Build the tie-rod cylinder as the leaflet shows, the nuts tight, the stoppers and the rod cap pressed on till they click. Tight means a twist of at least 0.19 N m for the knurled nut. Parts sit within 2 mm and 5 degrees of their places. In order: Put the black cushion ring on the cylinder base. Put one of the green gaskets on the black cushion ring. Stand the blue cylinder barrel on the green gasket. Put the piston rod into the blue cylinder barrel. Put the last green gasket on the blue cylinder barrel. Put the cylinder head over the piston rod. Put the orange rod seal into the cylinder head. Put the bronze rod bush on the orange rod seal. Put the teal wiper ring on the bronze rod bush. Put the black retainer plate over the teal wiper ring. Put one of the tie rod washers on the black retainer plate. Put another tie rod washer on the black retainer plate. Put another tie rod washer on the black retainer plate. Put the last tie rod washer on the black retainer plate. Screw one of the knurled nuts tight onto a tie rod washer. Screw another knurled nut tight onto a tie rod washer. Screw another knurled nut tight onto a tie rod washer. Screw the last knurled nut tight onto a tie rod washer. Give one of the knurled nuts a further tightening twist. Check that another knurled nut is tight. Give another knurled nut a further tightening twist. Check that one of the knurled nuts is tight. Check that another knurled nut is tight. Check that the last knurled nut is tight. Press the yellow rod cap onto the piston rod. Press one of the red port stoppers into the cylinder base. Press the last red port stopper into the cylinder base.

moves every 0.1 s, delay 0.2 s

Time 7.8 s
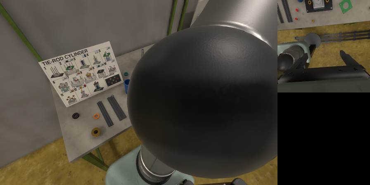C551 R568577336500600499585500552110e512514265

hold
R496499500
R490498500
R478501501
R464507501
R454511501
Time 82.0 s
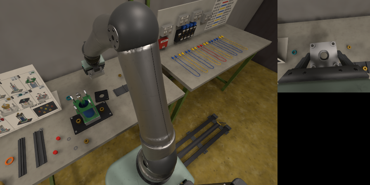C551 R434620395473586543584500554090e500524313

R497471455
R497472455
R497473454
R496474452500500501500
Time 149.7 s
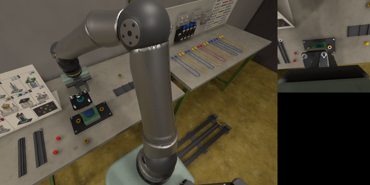C551 R432618352500600500585500553026e505522312

hold
R499495499
R499487499
R500473498
R499462495500499500500e507493485
R497461484500498500500e507492481
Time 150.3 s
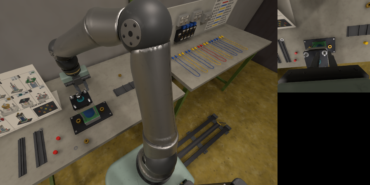C551 R432614351500600500585500553027e505522311

R495468473500497500500
R492484460500496500500
R490501453500495500505
R490515453500495500500
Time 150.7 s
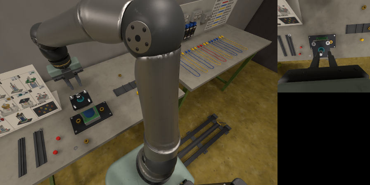C551 R430599343500600500583500556027e508518302

R491523455500496500500
R491529458500496500500
R492533460499495500500
R493536464499495500500
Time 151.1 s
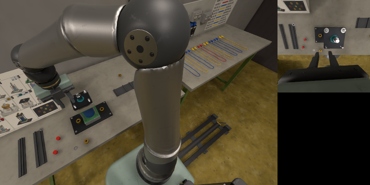C551 R426607322500600501579500562032e507516294

R493538466500496500500
R493541469500496500500
R494543472500495500500
R495545476500495500500e473513520
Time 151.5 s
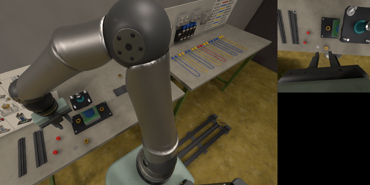C551 R423623306500600501574499567032e502518297

R496546479500496500500e470516520
R497545485499497501500
R498541489499497501500
R499530494
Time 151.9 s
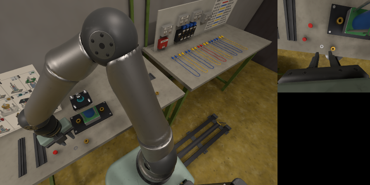C551 R420643296501600500570499572032e489524306

R500519498
R500508500
hold
R500500500
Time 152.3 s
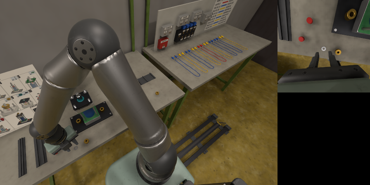C551 R420655294500600500568500573032e480529309

hold
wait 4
R499506501
R498512501
R498518502
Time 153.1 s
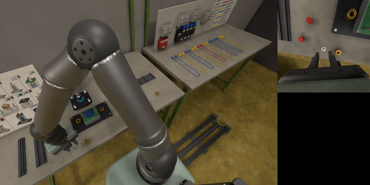C551 R420655294500600500568500573032e480530309

R498519502
R499515501
R500509500
R501505500
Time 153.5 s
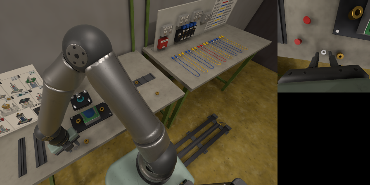C551 R419662295500600500568500573032e474533311

R500503500
R499502500
hold
R500502500
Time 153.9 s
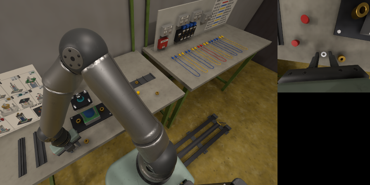C551 R419665295500600500568500573032e472534311

R500502500500500500484
hold
hold
hold
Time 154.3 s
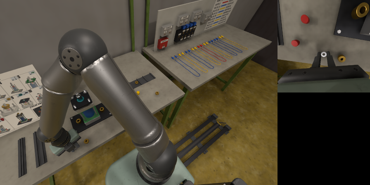C551 R419665295500600500568500573019e472535311

R500501500
R500498500
R500493500
R500484500
R500478500
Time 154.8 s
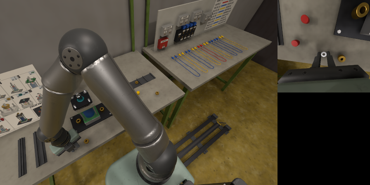C551 R419665295500600500568500573019e473534311

R500480500e514492499
R500486500e510495501
R500493500
hold
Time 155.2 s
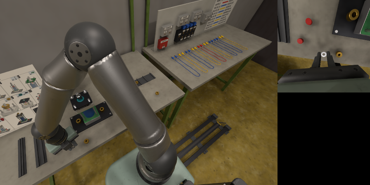C551 R419657295500600500568500573019e478531310

R500500499
hold
R500499500
R500493501
R501485503
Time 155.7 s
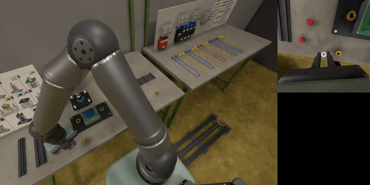C551 R419655294500600500568500573019e479530310

R504472508
R508461515
R511456521
R513456526
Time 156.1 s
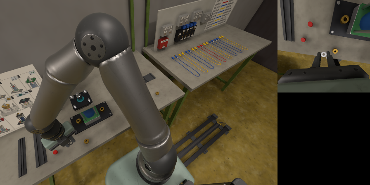C551 R421645297500600500568500573019e485527308

R515457530
R517459533
R517461535
R518463537
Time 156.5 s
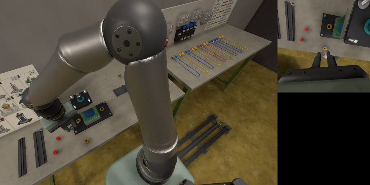C551 R427626309500600500568500573019e501519300

R520467539
R521473540
R519485538
R516497532
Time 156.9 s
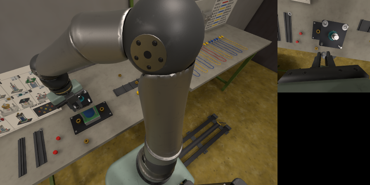C551 R435611325500600500568500573019e509515290

R510508520
R504513509e502502512
R501510502e502501508
Re501500502
